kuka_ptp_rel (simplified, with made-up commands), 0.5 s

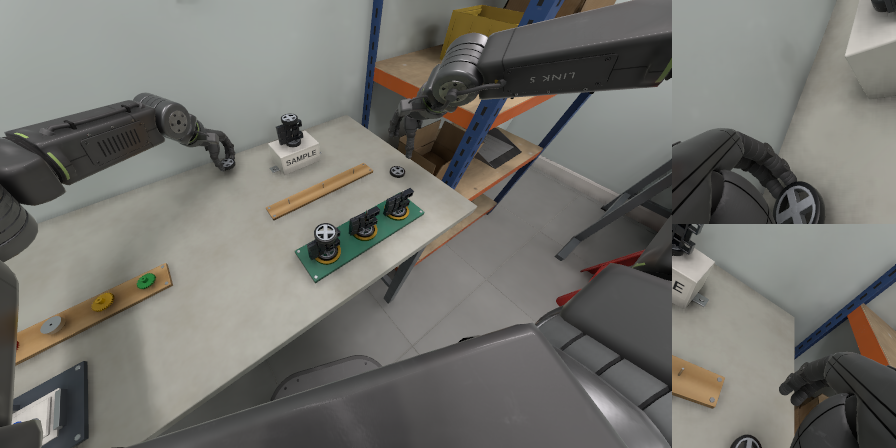R joints -33 130 28 110 -93 43 -126, 546 -286 917, 0 -1 -100, 100 -1 0, 74, tips 13 -4 105, 20 82 105, 5 82 105, -8 34 55, -18 33 50. L joints 98 27 -110 61 96 -43 15, 704 150 829, 0 0 -100, -93 36 0, 37, tips 12 -13 105, 21 -63 105, 6 -63 105, -8 -34 50, -18 -34 45. Torso joints 560. Base. Camera 126 -19 1222, 58 -15 -80, -25 -97 0

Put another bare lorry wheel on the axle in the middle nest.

R: PTP_REL {A1 -7.47, A2 0.07, A3 -1.73, A4 -4.10, A5 -5.51, A6 -6.43, A7 1.70}
R: GRIP(73.5)
L: PTP_REL {A1 9.71, A2 0.52, A3 -3.60, A4 21.57, A5 -10.11, A6 -3.06, A7 24.82}
L: GRIP(21.9)
L: SET_thumb({thumb_x 0.2, thumb_y 0.2, thumb_z 0.1})
L: SET_middle({middle_x -0.4, middle_y -1.0, middle_z 0.0})
L: SET_ring({ring_x 0.0, ring_y -1.0, ring_z -0.7})
L: SET_little({little_x -0.4, little_y -1.2, little_z -1.7})
